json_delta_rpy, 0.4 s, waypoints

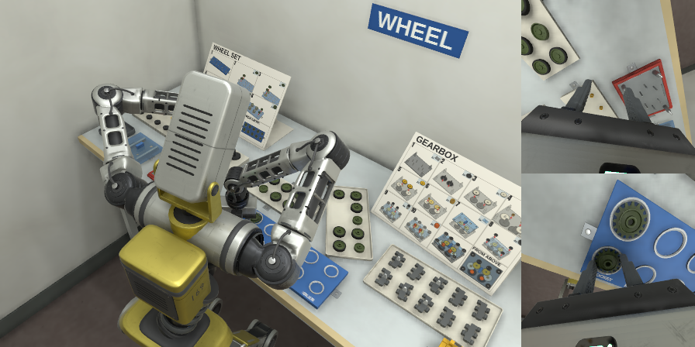R 261 26 30, 0 0 -100, 47 -89 0, 42. L 403 216 121, 0 0 -100, -61 79 0, 58. Base. Camera -424 -460 1045, 63 37 -68, 51 -86 0

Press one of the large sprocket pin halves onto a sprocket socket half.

{"right": {"position": {"x": 0.0, "y": 0.1, "z": 4.4}, "rotation": {"roll": 0.1, "pitch": 0.1, "yaw": 0.1}, "grip": 0.47}, "left": {"position": {"x": 0.1, "y": 0.0, "z": 0.0}}, "base": {"forward": 0.1, "left": 0.0, "turn_left": 0.0}}
